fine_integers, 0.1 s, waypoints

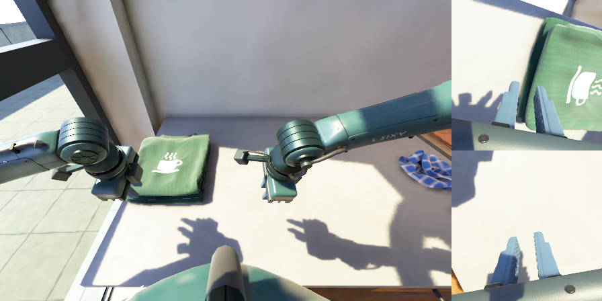R 383 -106 960, 25 6 -97, 97 0 25, 20. L 387 238 962, 26 5 -97, 97 1 26, 20. Base. Head 0 41. Camera 114 0 1337, 75 0 -66, 0 -100 0
38323,-10600,95971,20985,21209,3348,2027,38733,23766,96189,20869,21180,3266,2046,0,0,0,-7,7219

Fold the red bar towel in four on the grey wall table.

38308,-10603,95934,20984,21207,3358,2027,38737,23806,96216,20867,21178,3273,2046,-487,-4530,3,-8,7347
